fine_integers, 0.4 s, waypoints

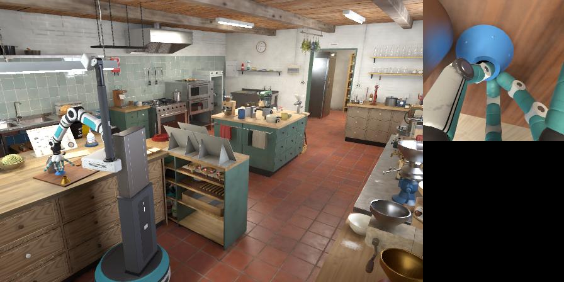R 686 -46 51, 0 0 -100, -78 63 0, 7, tips 0 -11 146, 109 -35 132, 7 10 146, -7 10 146, -108 -35 133. Base. Camera -1250 1571 975, 31 -90 -30, -95 -32 0
68625,-4598,5059,13507,-28358,-3,737,0,-1073,14586,10869,-3531,13233,725,962,14612,-729,989,14628,-10826,-3526,13275,0,0,0

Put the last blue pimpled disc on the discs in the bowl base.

67580,-4414,8622,13508,-28360,8,0,0,-414,14248,9941,-3220,13915,254,411,14262,-240,435,14265,-9899,-3219,13956,15,-6,-2
